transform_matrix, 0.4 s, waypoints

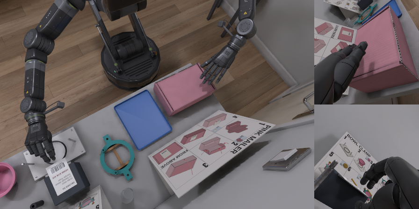R 626 -650 79, 86 -14 -49, 50 1 87, 30, tips 15 24 125, 24 69 125, 6 69 125, -10 41 66, -22 39 60. L 626 138 92, 14 -14 -98, -30 94 -17, 30, tips 56 -104 75, 27 -143 97, 4 -153 102, -18 -145 97, -40 -123 85. Base. Camera 822 -371 851, -22 23 -95, 50 86 9
right matrix: 0.117 0.496 0.860 0.626 0.990 0.009 -0.139 -0.650 -0.077 0.868 -0.490 0.079; gripper: 0.030; thumb: 0.015 0.024 0.125; index: 0.024 0.069 0.125; middle: 0.006 0.069 0.125; ring: -0.010 0.041 0.066; little: -0.022 0.039 0.060
left matrix: -0.943 -0.304 0.138 0.626 -0.322 0.937 -0.136 0.138 -0.088 -0.173 -0.981 0.092; gripper: 0.030; thumb: 0.056 -0.104 0.075; index: 0.027 -0.143 0.097; middle: 0.004 -0.153 0.102; ring: -0.018 -0.145 0.097; little: -0.040 -0.123 0.085
base: 0.000 0.000 0.000

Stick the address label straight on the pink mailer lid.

right matrix: 0.116 0.504 0.856 0.647 0.990 0.009 -0.139 -0.649 -0.078 0.863 -0.499 0.078; gripper: 0.015; thumb: 0.015 0.033 0.125; index: 0.024 0.061 0.125; middle: 0.006 0.061 0.125; ring: -0.010 0.041 0.065; little: -0.021 0.039 0.060
left index: 0.027 -0.144 0.097; little: -0.041 -0.123 0.085
